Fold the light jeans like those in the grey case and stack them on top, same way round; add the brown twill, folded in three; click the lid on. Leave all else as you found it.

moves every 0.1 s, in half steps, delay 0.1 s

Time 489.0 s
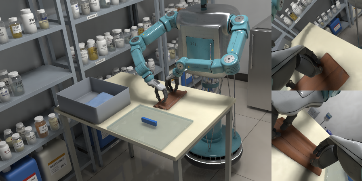C526 R514733680504600496576495435017t515531624i521562625m504563625e485668763 L535732708504600496576495436009t516464623i521440624m504439625e612676656

R498516504504500506500t500506498i500497499m500498499 L496516502504500504500t500500501i500501500m500501500
R500516502t499498501i500501501m500500501 L498518502502500502500t501495499i500503500m500502500
R500514500t500502500i500499500m500499500 L500516502t500501500i500500501m500500501
R500512500t501505499i500497499m500498500 L500510500m500499500
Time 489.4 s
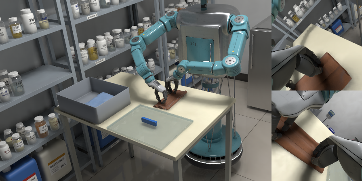C526 R514736681500600499576500435011t515535623i521560625m504561625e486669762 L534736708500600500576500436008t516463624i521441625m504440625e614679657

Rt501509497i499494498m500497498 L500506500
R500506500502498500500t500505498i500496499m500498499 Lt500504501i500498500
Rt500501500i500499500m500499500 Lt500505501i500495500m500496501
R500502500t500497501i500502501m500501501 L502506498t500506501i500494500
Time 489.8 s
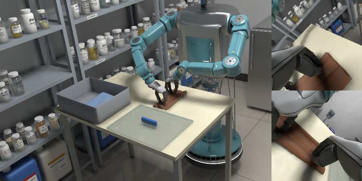C526 R514737681500600500577500436000t516542621i521556623m504558623e486669761 L534736708500600500576500436010t515466624i521441625m504440625e614679657

R500502500t499492502i500506501m500504501 L504506496t500507501i500493501m500495501
R502502498t499489502i500509502m500507502 L506506494t500509501i500492501m500493501
R504502496i500507502m500505502 Lt500509501i500492501
R504504496t500488502i500510502m500508502 L504506496t500510500i500491501m500492501
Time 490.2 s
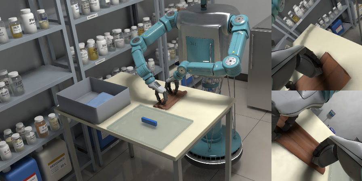C526 R514737680500600500577500436009t515536623i521559624m504560624e486669761 L534736708500600500576500436017t515469624i521437625m504437625e614679657

R502504496 L504506496t500509500m500493501
R502504498t500487501i501512501m500510501 L506506496t500510500i501491501m500491501
R504506498t500490501i501508501m500507501 L506506496t500509500i501491500m500491501
R504506498t500487500i501510500m500510500 L504506496t500508500i501491500m500492501
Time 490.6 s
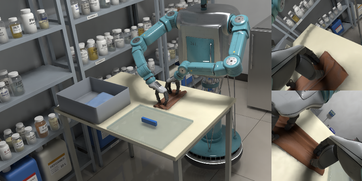C526 R515736680500600500577500436023t515528624i521567625m504566625e487669761 L535736707500600500577500436031t515477624i521431625m504431625e615679657

R502506498 L504506496t501507500i500491500m500492500
R502506498t500487500i500509500m500509500
R502506498i500507500 L504506498t501498500i499500500m500499500
Rt500496501i500503500 Lt501491499i500506499m500504500
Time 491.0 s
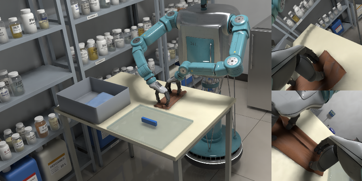C526 R516736679500600500577500436043t515519624i522577625m504576625e487669760 L536736707499600500576500436043t515482624i521423625m504424625e616679656

Rt500508500i499494499m500498500 Lt501482497i500512498m500508499
Rt501519497i499486498m500494499 Lt502476494i500516497m500510498
Rt502528493i499481496m500490498 L502504498t501484496i499511498m500507499
Rt502525493i500485497 Lt500495500i500504500
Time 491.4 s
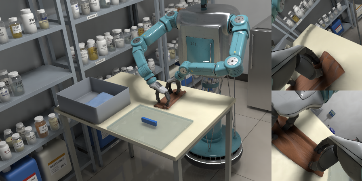C526 R516736679500600500577500436029t516528623i521570624m504573624e487669760 L536737707500600500576500436013t516462620i521436623m504433623e616679656

Rt501511497i500492499m500494500 Lt499504502i500499501m500501501
Rt499499502i500498501 Lt499507503i500498501
Rt499494503i500501501m500499501 Lt500507502i500498501m500500501
Rt499494503m500500501 Lt500506502m500500501
